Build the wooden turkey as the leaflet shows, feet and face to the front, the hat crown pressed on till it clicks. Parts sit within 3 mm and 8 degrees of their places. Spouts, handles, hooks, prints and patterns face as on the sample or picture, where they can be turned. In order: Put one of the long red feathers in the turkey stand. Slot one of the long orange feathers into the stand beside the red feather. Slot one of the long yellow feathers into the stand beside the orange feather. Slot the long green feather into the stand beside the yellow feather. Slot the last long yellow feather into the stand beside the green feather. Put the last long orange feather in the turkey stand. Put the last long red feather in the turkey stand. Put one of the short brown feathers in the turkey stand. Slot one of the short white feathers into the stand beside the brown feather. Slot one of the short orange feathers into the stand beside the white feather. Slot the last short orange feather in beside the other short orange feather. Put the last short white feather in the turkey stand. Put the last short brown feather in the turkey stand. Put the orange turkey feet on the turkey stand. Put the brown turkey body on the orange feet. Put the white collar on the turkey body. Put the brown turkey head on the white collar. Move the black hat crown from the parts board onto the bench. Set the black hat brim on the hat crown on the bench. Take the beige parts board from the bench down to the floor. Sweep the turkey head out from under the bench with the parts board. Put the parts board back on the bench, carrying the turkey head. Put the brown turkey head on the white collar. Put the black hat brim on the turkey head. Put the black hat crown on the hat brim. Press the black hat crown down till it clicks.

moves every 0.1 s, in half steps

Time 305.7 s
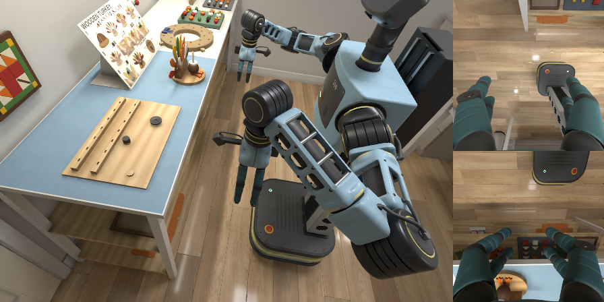C549 R530643488499600499487499401052t518466631i519534631m481534631r481466631e586622530 L524618336500600500514500599112t519566631i519434631m481434631r481566631e576592288

R503444499e498444499 L502444501e500444500
R502446501e498446499 L502446501e500446500
R502448501e498448499 L503448499e500448500
R502450501e498448499 L502448501e500448500
R502450501e498450499 L503448499e500448500
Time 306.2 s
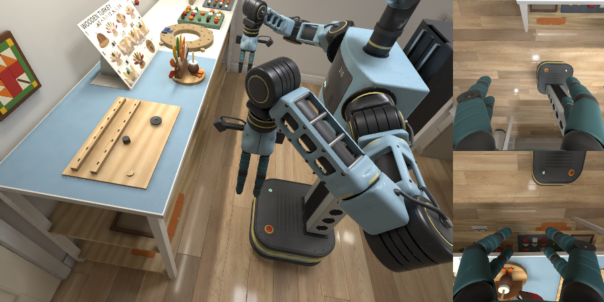C549 R530633488499600499487499401052t518466631i519534631m481534631r481466631e586611530 L524608336500600500514500599112t519566631i519434631m481434631r481566631e576582288

R502450501e498450499 L502448501e498450499
R502450501e499452497 L502452501e500450500
R502456501e501450498 L502458501e500452500
R503464499e503456499 L502464501e503456499
R503474499e503466499 L503474499e502468501
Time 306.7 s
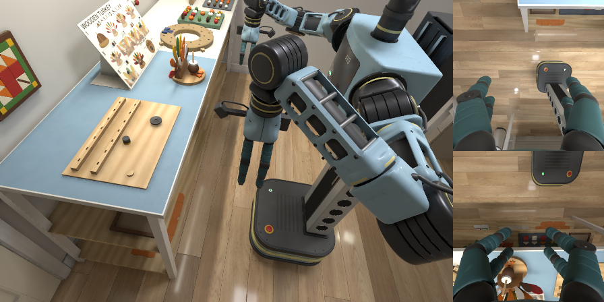C549 R530624488499600499487499401052t518466631i519534631m481534631r481466631e586602530 L524600336500600500514500599112t519566631i519434631m481434631r481566631e576572288

hold
hold
hold
hold
R498490499500482500500t500505500i500495500m500495500r500505500e494484504
R494482498500460500500e491468507
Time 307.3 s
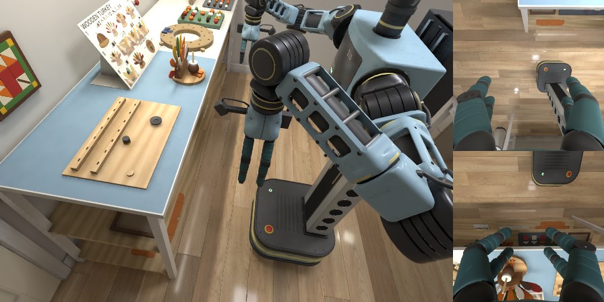C549 R530623488499600499488499401050t518467632i519533631m481533631r481467631e586599530 L524598336500600500514500599112t519566631i519434631m481434631r481566631e577570287

R492480494500438500500t500505500i500495500m500495500r500505500e489450511
R490482493500422500500t500504499i500494499m500494499r500506499e491444511
R491488492500412500500t500511497i500484496m500484496r500516496e490444509
R490490493500408500500t500501500i500499500m500499500r500501500e492446508
R490492493500406500500t500497501m500504501e493456506
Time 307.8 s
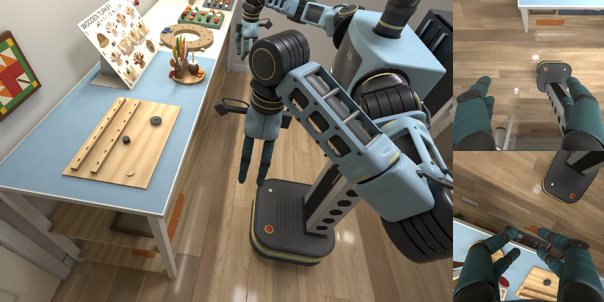C549 R528620486500600499538499407028t518477630i519521629m481521629r481479629e585589532 L524598336500600500514500599112t519566631i519434631m481434631r481566631e577570287

R492494494500406500500t500495501
R491500490500406500500r500496501
R490506487500406500500
R487512484500406500500
R485518479500406500500
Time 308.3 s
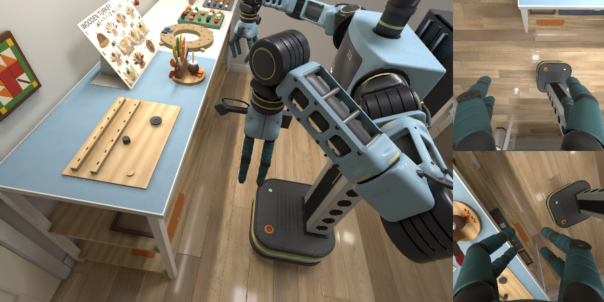C549 R526620485501600500582499443039t518472631i519527631m481528631r481473631e582586532 L524598336500600500514500599112t519566631i519434631m481434631r481566631e577570287

R482524475500404500500
R481530473500404500500
R478534471499406502500
R476536470499406502500
R474540469499406502500
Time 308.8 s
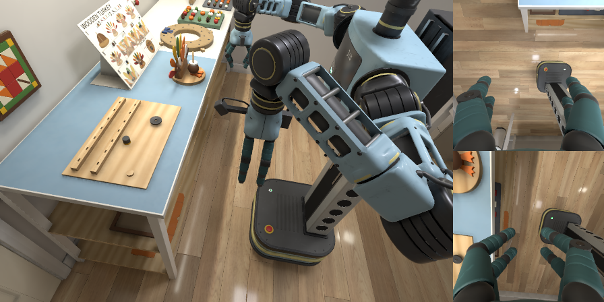C549 R521626479501600500600499510039t518472631i519527631m481528631r481472631e577589528 L524598336500600500514500599112t519566631i519434631m481434631r481566631e577570287

R472544469499404502500
R470546468499404502500
R466550466499406502500
R465552465499406502500
R462554467499406502500
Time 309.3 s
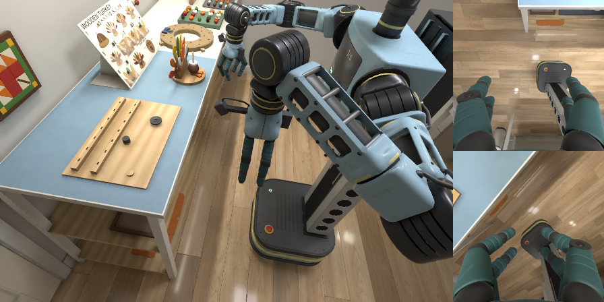C549 R516635473501600500578499563039t518472631i519527631m481528631r481472631e570593523 L524598336500600500514500599112t519566631i519434631m481434631r481566631e577570287

R460556466499406502500
R457556464499406502500
R455558463499406502500
R452558465499408502500
R457554469499418502500
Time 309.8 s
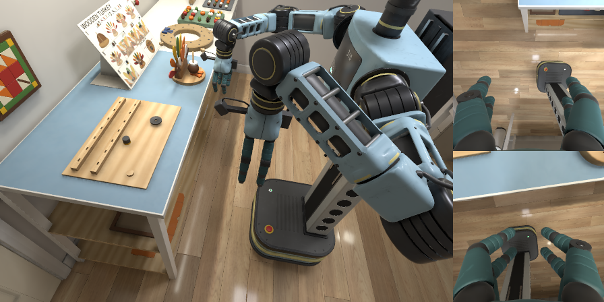C549 R506647466501600500519499598039t518472631i519527631m481528631r481472631e563596516 L524598336500600500514500599112t519566631i519434631m481434631r481566631e577570287

R463544474499432502500
R477530484499456502500
R488514493499476502500
hold
hold
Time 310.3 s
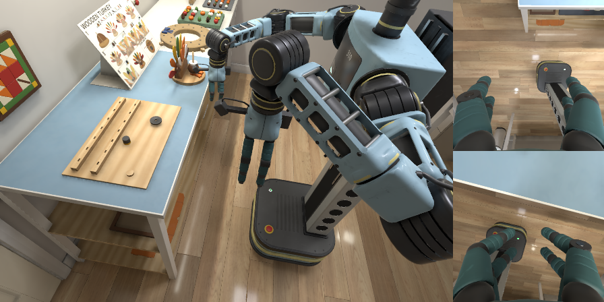C549 R501653462501600500488500599039t518472631i519527631m481528631r481472631e560597511 L524598336500600500514500599112t519566631i519434631m481434631r481566631e577570287

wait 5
R504500502
hold
hold
hold
B502502500
B506507500
B513514500
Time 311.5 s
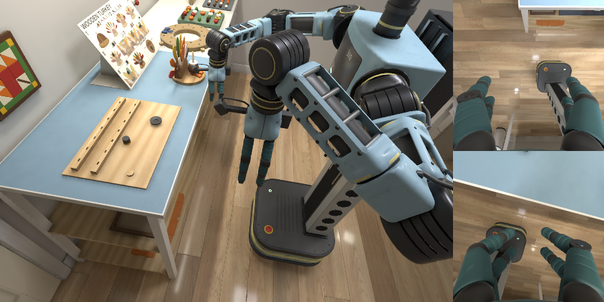C549 R501653462500600500488500599039t518472631i519527631m481528631r481472631e559598510 L524598336500600500514500599112t519566631i519434631m481434631r481566631e576570287

B520522500
B527530500
B533537500
B538542500
B541546501
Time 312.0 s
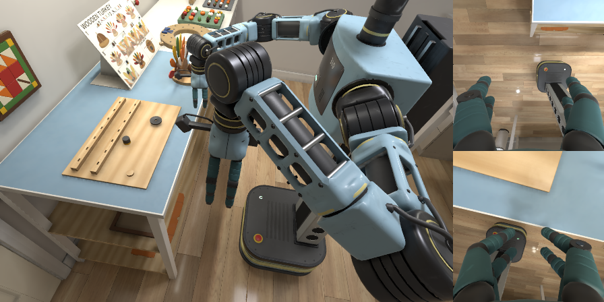C549 R485653450500600500488500599039t518472631i519527631m481528631r481472631e542598496 L509598323500600500514500599112t519566631i519434631m481434631r481566631e559570273

B544549501
B546551500
B547552500
B547552500
B545551500
